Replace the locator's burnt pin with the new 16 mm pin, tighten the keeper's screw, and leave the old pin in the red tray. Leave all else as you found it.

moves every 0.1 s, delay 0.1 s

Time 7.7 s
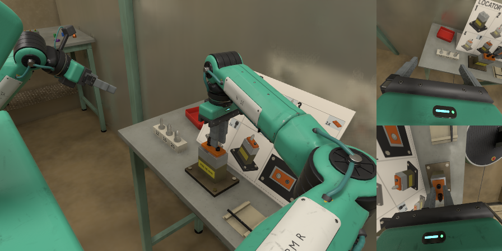C532 R519618410500600500422500437019e552575323 L437589447560561551566498425110e336619412

R500508498
R500503498
R500501499500500500481
R500499499
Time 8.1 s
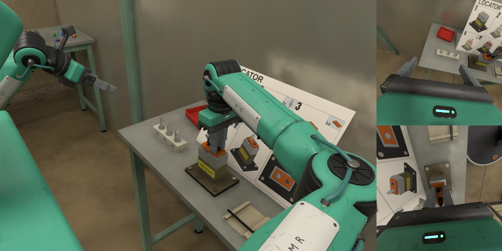C532 R519621410500600500422500437019e552576323 L437589447560561551566498425110e336619412

hold
hold
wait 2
R499499498500477500500
R499499498500454500500
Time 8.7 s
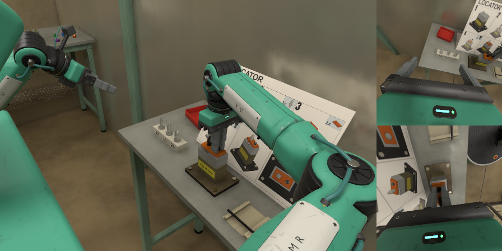C532 R519621410500600500430500429012e552576323 L437589447560561551566498425110e336619412

R499499499500444500500
R499499499500444500500
R500499499500444501500
R500499499500444501500
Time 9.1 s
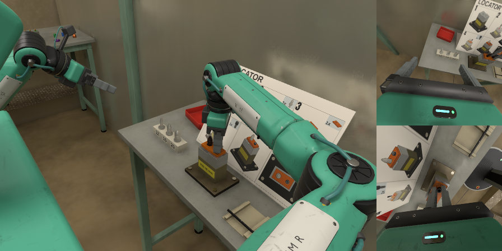C532 R519621410500600500504500400012e552576323 L437589447560561551566498425110e336619412

R500499499500444501500
R500499499500444500500
R499499499500444500500
R499499499500444500500
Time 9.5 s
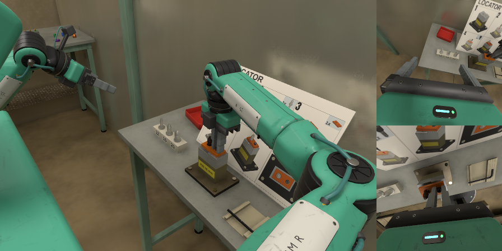C532 R519621410500600500569500427012e552576323 L437589447560561551566498425110e336619412

R499499499500444501500
R499499499500444501500
R499499499500444501500
R499499499501445501500
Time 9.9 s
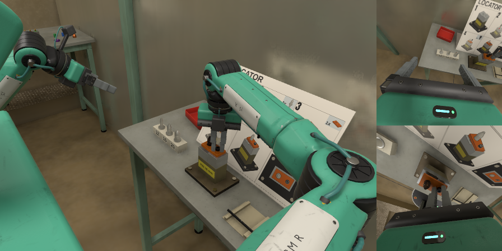C532 R519621410501600500599500511012e552575323 L437589447560561551566498425110e336619412

R499499499500444501500
R499499499500444501500
R499499499500444501500
R499499499500445501500
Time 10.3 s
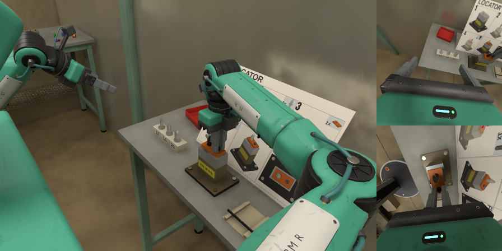C532 R519621410501600500568500574012e552575323 L437589447560561551566498425110e336619412

R499499499500444501500
R499499499500445501500
R499499499500445501500
R499499499500444501500
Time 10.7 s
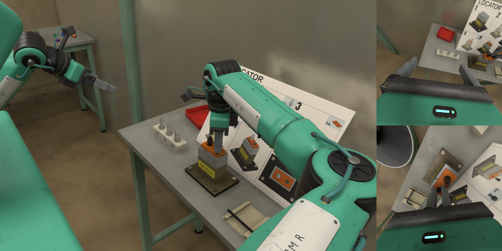C532 R519621410500600500483500599012e552575323 L437589447560561551566498425110e336619412

R499499499500444501500
R499499499500444501500
R499499499500444500500
R499499499500444500500
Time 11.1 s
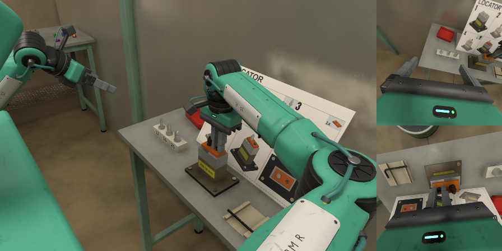C532 R519621410500600500422500563012e552575323 L437589447560561551566498425110e336619412

R499499499500444500500
R499499498500448500514
R499499498500468500507
R500499499500491500500
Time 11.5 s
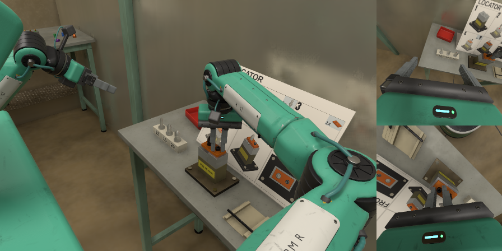C532 R519621410500600500401500490023e552575323 L437589447560561551566498425110e336619412

R500499499500520500500
R500499498500543500500
R500499498500554500500e498504503
R500499498500556500500
